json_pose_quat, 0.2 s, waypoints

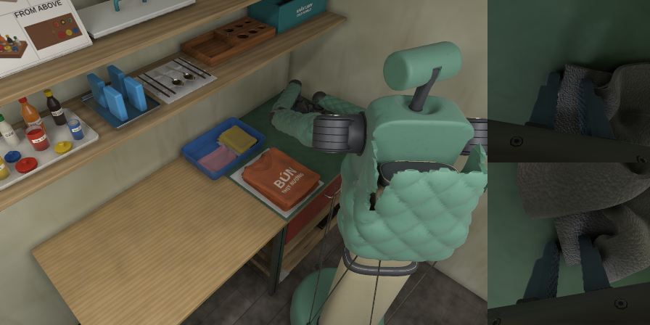R 885 133 14, 5 -3 -100, 85 -52 6, 22. L 1005 267 14, 4 -5 -100, 64 -77 6, 20. Base. Camera -895 519 1440, 71 3 -71, 4 -100 0
{"right": {"position": [0.885, 0.133, 0.014], "rotation": [0.028, 0.871, 0.490, 0.015], "gripper": 0.022}, "left": {"position": [1.005, 0.267, 0.014], "rotation": [0.031, 0.940, 0.340, 0.010], "gripper": 0.020}, "base": [0.000, 0.000, 0.000]}

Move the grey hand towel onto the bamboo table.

{"right": {"position": [0.885, 0.132, 0.011], "rotation": [0.024, 0.871, 0.490, 0.012], "gripper": 0.018}, "left": {"position": [1.005, 0.268, 0.011], "rotation": [0.031, 0.940, 0.340, 0.007], "gripper": 0.018}}
